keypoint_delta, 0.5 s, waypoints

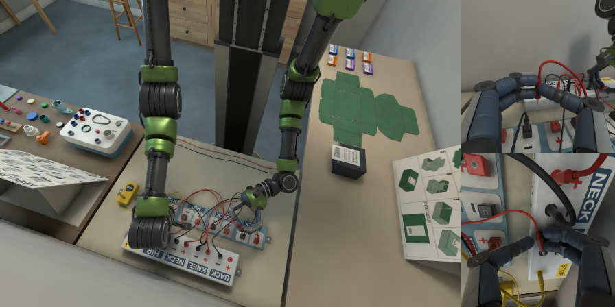R -172 767 144, -8 99 -13, -10 -14 -99, 12, tips 0 -14 128, 12 15 131, -12 15 131. L 69 686 141, -46 -2 -89, -89 6 45, 0, tips 0 8 126, 12 -8 130, -12 -9 130. Base. Camera 810, 5 85 52, 100 -6 0

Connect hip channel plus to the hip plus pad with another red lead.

R509510529487493451484486466t500503502i500496500m500495500 L500500500t500485488i500514490m500515490 B500500500
